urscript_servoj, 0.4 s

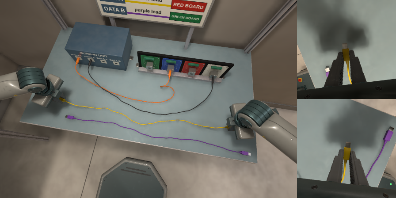R joints 102 64 -112 114 -100 84 -52, 537 -439 62, 4 -20 -98, -98 -21 0, 15. L joints 93 61 -102 118 -101 90 -43, 528 388 61, 4 20 -98, 98 -19 0, 15. Torso joints 694. Base. Camera 364 -97 769, 32 7 -94, 18 -98 -2
servoj([1.7782, 1.1218, -1.9622, 1.9888, -1.7378, 1.4703, -0.9047]) # right
rq_move(226) # right
servoj([1.6293, 1.0612, -1.7719, 2.0592, -1.7623, 1.5734, -0.7515]) # left
rq_move(226) # left
set_torso([0.694])
set_base([0.000, 0.000, 0.0000])

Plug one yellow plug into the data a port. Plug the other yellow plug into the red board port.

servoj([1.8170, 1.0006, -1.9249, 1.9457, -1.6901, 1.4552, -1.1793]) # right
rq_move(255) # right
servoj([1.6814, 0.9577, -1.7407, 1.9932, -1.7310, 1.5698, -1.0600]) # left
rq_move(254) # left
set_torso([0.695])
set_base([0.000, 0.000, 0.0004])
